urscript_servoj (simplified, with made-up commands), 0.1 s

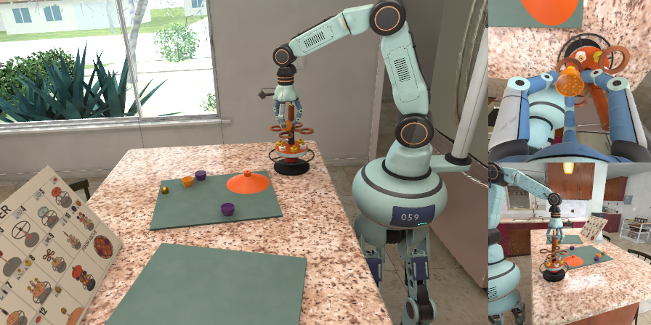R joints 111 14 104 6 64 89, -158 -421 1139, -1 0 -100, -92 38 1, 40, tips 0 -28 146, 24 14 146, -24 14 146. Torso joints 302. Base. Camera 1160 -528 1590, -91 -4 -42, -2 100 -6
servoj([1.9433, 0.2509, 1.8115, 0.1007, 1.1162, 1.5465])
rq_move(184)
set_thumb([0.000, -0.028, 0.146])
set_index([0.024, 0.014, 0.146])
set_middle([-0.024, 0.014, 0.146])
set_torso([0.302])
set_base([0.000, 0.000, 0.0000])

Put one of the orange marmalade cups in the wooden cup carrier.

servoj([1.9392, 0.2632, 1.8356, 0.1029, 1.0784, 1.5461])
rq_move(211)
set_thumb([0.000, -0.016, 0.142])
set_index([0.008, 0.005, 0.139])
set_middle([-0.009, 0.005, 0.139])
